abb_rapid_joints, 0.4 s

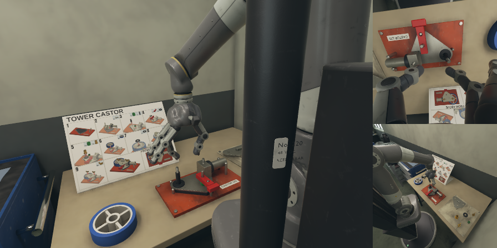R joints -11 -4 24 125 -17 68 -89, 361 219 139, 1 1 -100, -24 97 1, 49, tips 0 -37 176, 30 119 161, 0 35 178, -30 120 161. Torso joints 678. Base. Camera -244 256 435, 95 -7 -31, -9 -99 -6
MoveAbsJ [-11.1,-4.2,23.9,125.1,-16.6,68.4,-88.8], vmax, fine, tool0;
g_MoveTo 49.0;
Set_thumb [0.0,-37.3,175.5];
Set_index [30.3,119.2,161.5];
Set_middle [0.0,35.0,177.8];
Set_ring [-30.3,119.9,161.0];
Set_torso [678.0];
Set_base [0.0,0.0,0.0];

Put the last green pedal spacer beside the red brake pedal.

MoveAbsJ [-3.1,-4.5,14.4,127.0,-17.2,67.0,-94.0], vmax, fine, tool0;
g_MoveTo 33.5;
Set_thumb [0.0,-27.4,175.5];
Set_index [30.3,124.6,156.5];
Set_middle [0.0,24.4,177.8];
Set_ring [-30.3,124.8,156.5];
Set_base [0.2,0.0,0.0];
